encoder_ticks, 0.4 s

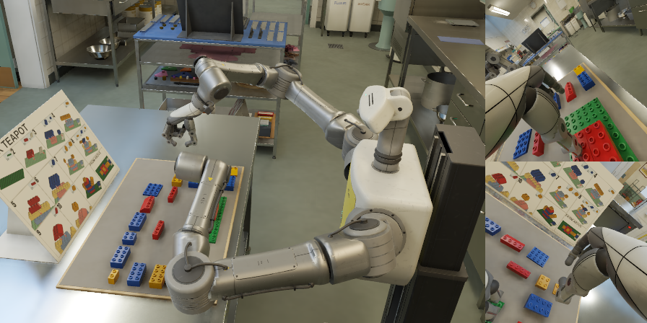R joints 88 67 -60 97 -103 80 -134, 649 -199 1005, 0 0 -100, 100 7 0, 13, tips 16 30 122, 18 72 124, 7 47 80, -11 43 72. L joints 73 37 -57 116 82 -52 6, 542 -115 909, 2 -25 -97, -7 96 -26, 69, tips 9 8 133, 16 -108 135, 7 -47 80, -11 -43 71. Torso joints 548. Base. Camera 242 1046 1702, 14 -85 -50, -98 -18 3
3049,2812,1369,3151,881,2954,528,13,16,30,122,18,72,124,7,47,80,-11,43,72,2881,2473,1405,3372,2977,1451,2112,69,9,8,133,16,-108,135,7,-47,80,-11,-43,71,548,0,0,2048

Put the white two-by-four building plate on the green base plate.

3051,2812,1369,3155,881,2956,532,13,16,30,122,18,72,124,7,47,81,-11,43,72,2952,2526,1462,3359,3102,1397,2086,46,12,-7,134,16,-94,136,7,-47,80,-11,-43,71,548,0,0,2048
